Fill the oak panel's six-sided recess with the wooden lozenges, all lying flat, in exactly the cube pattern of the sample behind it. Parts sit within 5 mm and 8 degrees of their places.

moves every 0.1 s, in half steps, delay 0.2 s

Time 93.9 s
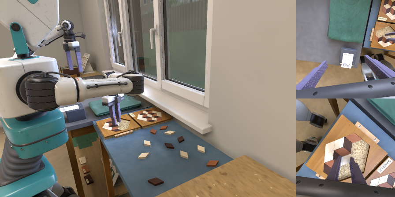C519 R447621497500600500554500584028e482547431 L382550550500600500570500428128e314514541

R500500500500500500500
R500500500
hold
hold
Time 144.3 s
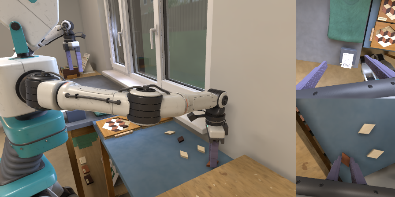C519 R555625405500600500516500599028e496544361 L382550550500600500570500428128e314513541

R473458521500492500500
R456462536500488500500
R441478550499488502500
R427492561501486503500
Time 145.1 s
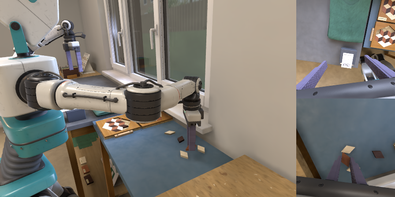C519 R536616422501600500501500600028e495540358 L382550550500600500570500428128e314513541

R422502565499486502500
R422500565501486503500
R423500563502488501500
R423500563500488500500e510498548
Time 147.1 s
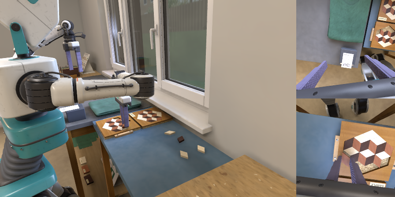C519 R462618484500600500454500589028e492545415 L382550550500600500570500428128e314514541

hold
R498508499
R498516499
R498514499
R500510500
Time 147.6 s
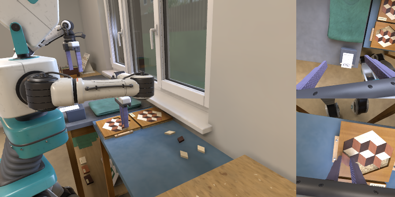C519 R461619484500600500454500589028e492545415 L382550550500600500570500428128e314514541

R497506501
R496504502
R496506502
R499504502500500500512
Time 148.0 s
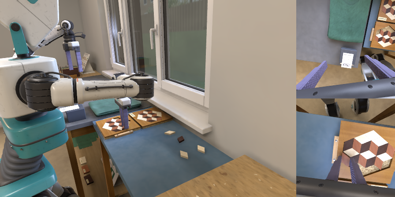C519 R461621484500600500454500589028e492546415 L382550550500600500570500428128e314514541

R500502500
hold
hold
hold
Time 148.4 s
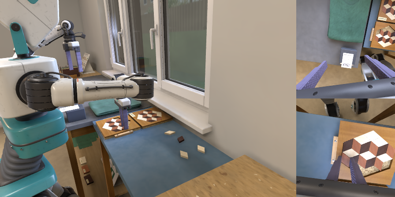C519 R461622484500600500454500589038e492547416 L382550550500600500570500428128e314514541

hold
R504482498500498500500
R510466495
R530470486500496500500
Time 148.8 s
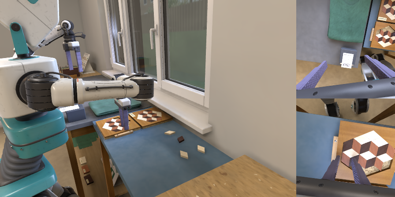C519 R461621484500600500454500589040e492547416 L382550550500600500570500428128e314514541

R554484477500494500500
R574494468500494500500
R585498461500494500500
R591500460500494500500
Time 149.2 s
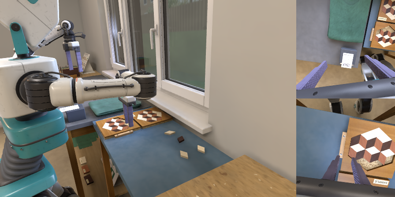C519 R469616480500600500451500587040e494544410 L382550550500600500570500428128e314514541

R592500458498494499500
R592500458498494499500e509492451
R592500458500496500500e507492455
R592502458500496500500e505492461
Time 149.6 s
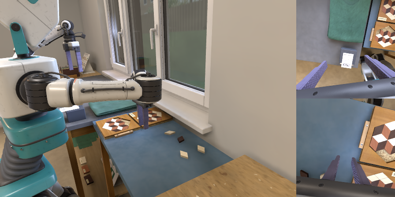C519 R490616471500600500447500585040e498543398 L382550550500600500570500428128e314514541

R591502460501494498500
R592502461499494497500
R591506460498494499500
R585512461500494500500
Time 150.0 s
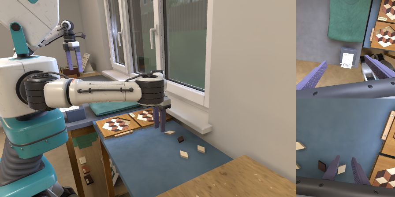C519 R510616462500600501443499582040e499541388 L382550550500600500570500428128e314514541

R578516466501494498500
R558518475
R538514484499498497500
R519506493
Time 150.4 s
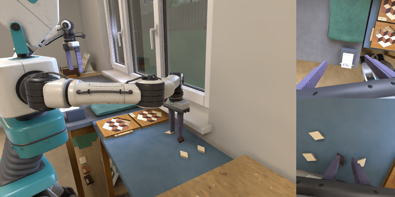C519 R528619453499600500440499580040e499542385 L382550550500600500570500428128e314514541

R506502499
hold
hold
R500512500500498500500
R502522501
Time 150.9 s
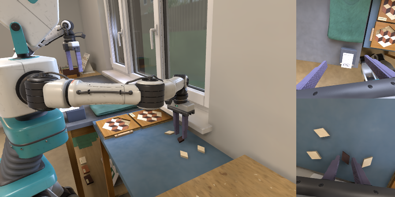C519 R532620452500600500439500580040e499543385 L382550550500600500570500428128e314514541

R502522501500498500500
R500516500
hold
hold
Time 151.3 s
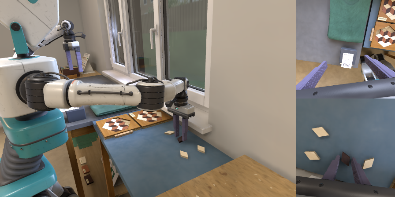C519 R532624452500600500438500579040e499545385 L382550550500600500570500428128e314514541

hold
R500500500500500500460
hold
hold
hold
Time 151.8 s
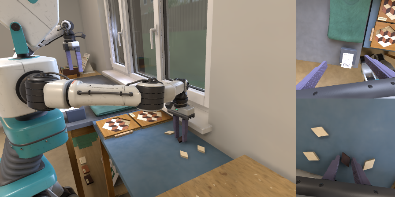C519 R532625452500600500438500579040e499545385 L382550550500600500570500428128e314514541

hold
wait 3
R498482503500504500500
R490466508500510500500
R470458522500520500500
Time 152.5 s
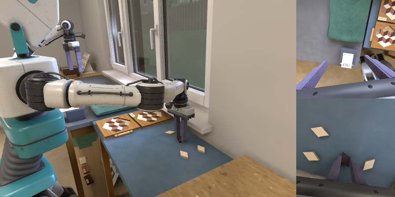C519 R532625452500600500438500579028e499545385 L382550550500600500570500428128e314514541

R449462537499528502500
R430476553499530502500
R416494561500530500500
R411500565500532500500
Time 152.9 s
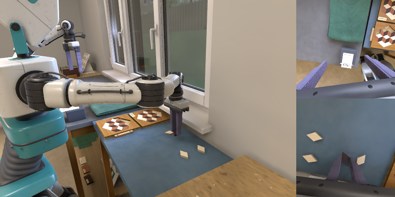C519 R526617457500600500450500587028e499542387 L382550550500600500570500428128e314514541

R411500565501532503500
R412500566501532503500e490496558
R412502563500532500500
R413500564500532500500
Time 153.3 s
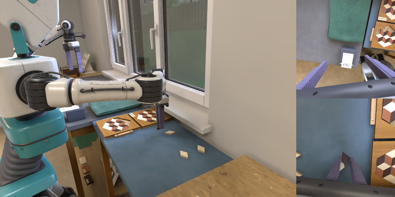C519 R506615471500600500472500596028e498543396 L382550550500600500570500428128e314514541

R412500566502532501500
R412500566502532501500
R412500563500532500500
R412500563500532500500
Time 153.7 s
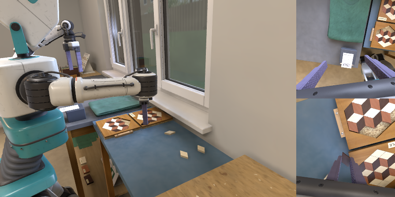C519 R487616485500600499497501600028e494542411 L382550550500600500570500428128e314514541

R412500566502532501500
R412500566502532501500
R413500564502530501500
R418502560503530499500
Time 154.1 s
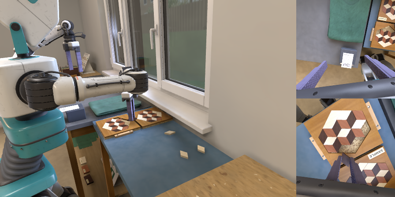C519 R467616500500600499522501598028e486543427 L382550550500600500570500428128e314514541

R430506553503530499500
R448508538500526500500
R465508526500520500500
R481506516503512499500
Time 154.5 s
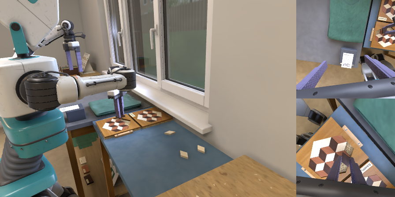C519 R449616513500600499544500590028e473544442 L382550550500600500570500428128e314514541

R490504508503506499500
hold
hold
hold
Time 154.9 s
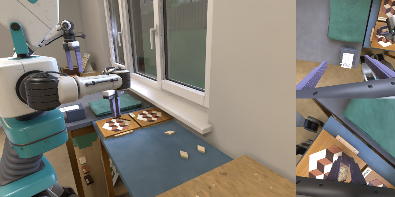C519 R444618517500600500553500584028e468545446 L382550550500600500570500428128e314514541

R502508501
R502514501
R500514500
R500510500
R499506497
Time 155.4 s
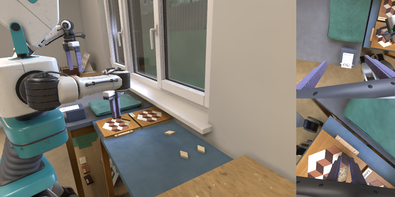C519 R444619517500600500554500584028e468546446 L382550550500600500570500428128e314514541

R500504496
R499506497
R500504500500502500512
R500502500
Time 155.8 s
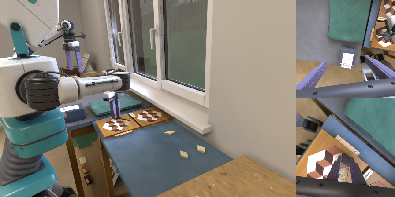C519 R444621516500600500553500585028e468547445 L382550550500600500570500428128e314514541

R500500500500500500500
hold
hold
hold
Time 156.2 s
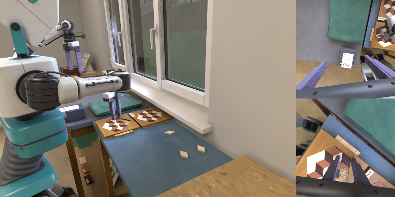C519 R444621516500600500554500584040e468547445 L382550550500600500570500428128e314514541

R504482498
R510468492
R524472473
R540484454
R557492439
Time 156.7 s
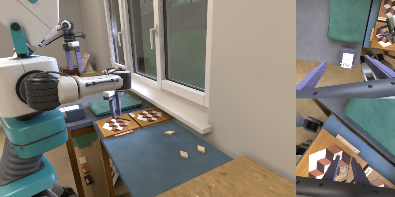C519 R445618516500600500554500584040e469545444 L382550550500600500570500428128e314514541

R569498427
R572500422
R570500421497502501500
R571500424
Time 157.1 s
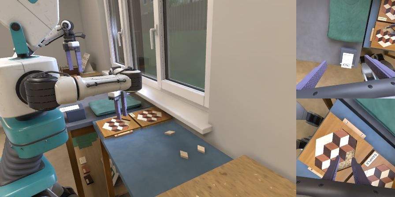C519 R457616503500600501554499584040e483544432 L382550550500600500570500428128e314514541

R571502424
R572502422
R570500421
R570500421
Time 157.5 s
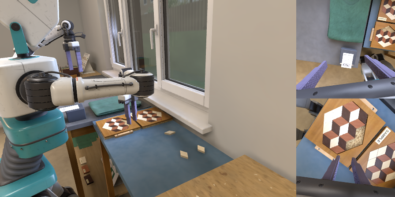C519 R472616485500600500555500584040e493543413 L382550550500600500570500428128e314514541

R572500422
R572500422500502500500
R571500424
R571500424
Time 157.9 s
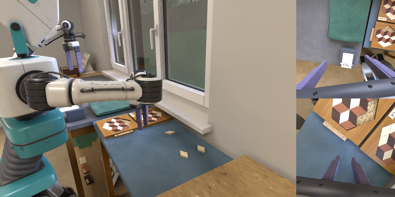C519 R488616468500600500555500584040e499543393 L382550550500600500570500428128e314514541

R571500424
R572500422
R572500422498502499500
R571504424e490488447
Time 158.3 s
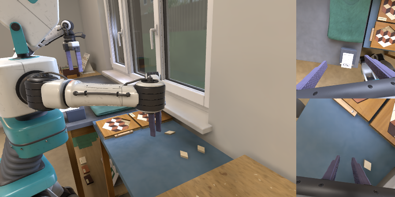C519 R504616451500600501555500583040e499542375 L382550550500600500570500428128e314514541

R571508424
R566512428
R559516435
R545516450
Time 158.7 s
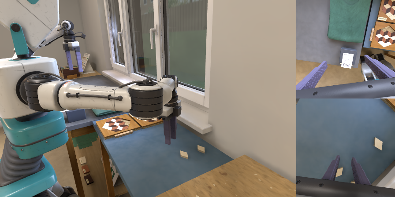C519 R520616433500600500556500583040e496541362 L382550550500600500570500428128e314514541

R530514467
R515508483
hold
hold
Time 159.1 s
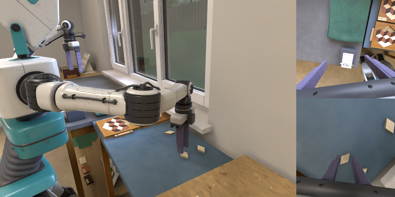C519 R530620422500600500556500583040e495541357 L382550550500600500570500428128e314514541

hold
R499512502500502500500
R497522501
R497522501
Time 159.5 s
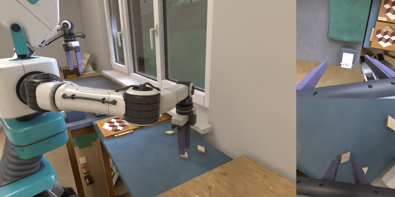C519 R531620422500600500556500583040e494541357 L382550550500600500570500428128e314514541

R500516500
R500508500
hold
hold
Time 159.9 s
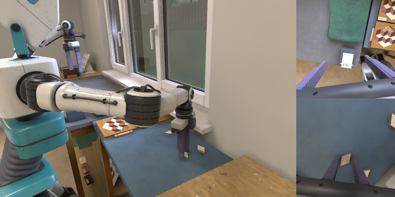C519 R531625422500600500557500582040e495543357 L382550550500600500570500428128e314514541

R500500500500500500460
hold
hold
hold
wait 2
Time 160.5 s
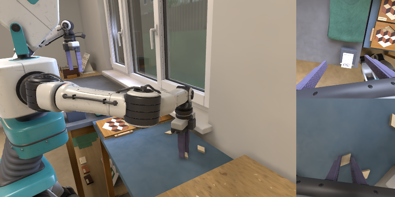C519 R530625422500600500557500582028e495543357 L382550550500600500570500428128e314514541

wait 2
R498482503
R492464509
R477458526
R459462543
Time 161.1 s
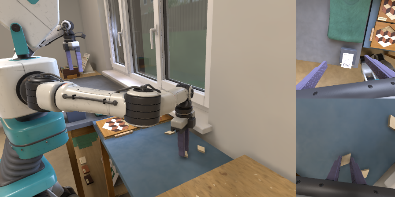C519 R530622422500600500557500582028e495542357 L382550550500600500570500428128e314514541

R446478561499498502500
R436492573
R431500577e514496553
R431502577
